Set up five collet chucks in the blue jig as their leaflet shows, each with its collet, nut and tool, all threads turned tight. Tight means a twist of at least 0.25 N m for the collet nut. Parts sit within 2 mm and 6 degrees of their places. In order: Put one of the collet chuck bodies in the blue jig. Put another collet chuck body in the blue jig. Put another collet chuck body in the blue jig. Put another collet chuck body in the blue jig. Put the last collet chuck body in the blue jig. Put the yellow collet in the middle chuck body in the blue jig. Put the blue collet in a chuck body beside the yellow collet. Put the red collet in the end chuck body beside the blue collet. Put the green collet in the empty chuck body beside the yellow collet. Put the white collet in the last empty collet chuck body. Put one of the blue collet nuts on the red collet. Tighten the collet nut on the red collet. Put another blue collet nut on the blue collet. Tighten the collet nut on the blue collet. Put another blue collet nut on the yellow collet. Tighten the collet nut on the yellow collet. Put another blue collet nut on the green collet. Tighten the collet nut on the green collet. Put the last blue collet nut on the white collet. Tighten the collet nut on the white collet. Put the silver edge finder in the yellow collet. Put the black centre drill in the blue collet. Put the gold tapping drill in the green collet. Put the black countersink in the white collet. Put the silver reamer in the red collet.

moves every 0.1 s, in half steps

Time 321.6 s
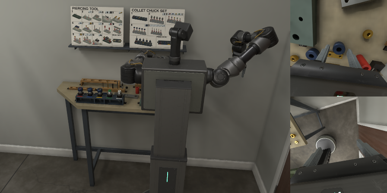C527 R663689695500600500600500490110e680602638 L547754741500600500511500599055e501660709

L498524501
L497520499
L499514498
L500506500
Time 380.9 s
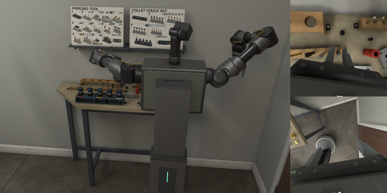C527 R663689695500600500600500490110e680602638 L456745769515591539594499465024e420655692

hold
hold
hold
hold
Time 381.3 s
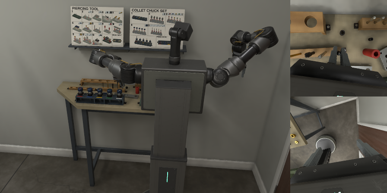C527 R663689695500600500600500490110e680602638 L456745769515591539594499465011e420655692

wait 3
L499478498
L499456498
L497434495
L491428487
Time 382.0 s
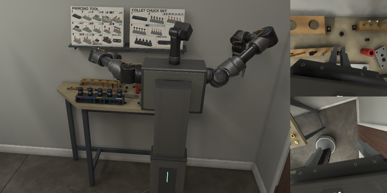C527 R662689695500600500600500490110e680602638 L456738769515591539594499465011e418651691

L474436469
L454452449
L436464430500500500500
L426464417
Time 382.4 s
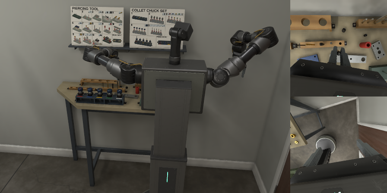C527 R663689695500600500600500490110e680602638 L448728760515591540594500465011e409646681

L419464412
L419464408e428494396
L420466409e438496397
L420466409
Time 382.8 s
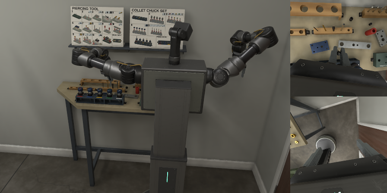C527 R662689695500600500600500490110e680602638 L433721742515590540594500465011e395645661

L422468412
L427470416
L440476432
L455486451
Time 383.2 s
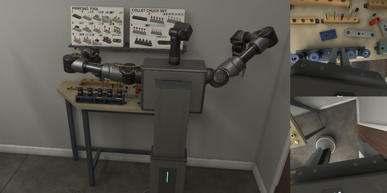C527 R662689695500600500600500490110e680602638 L419715726515590540594500465011e387649642

L474502472
L486516486
L495516496
hold
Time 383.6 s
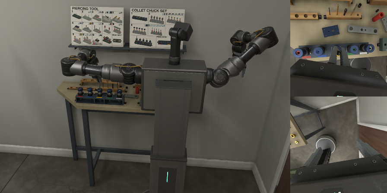C527 R663689695500600500600500490110e680602638 L415716722515591539594500465011e386652637

hold
L501500497
hold
L502504499
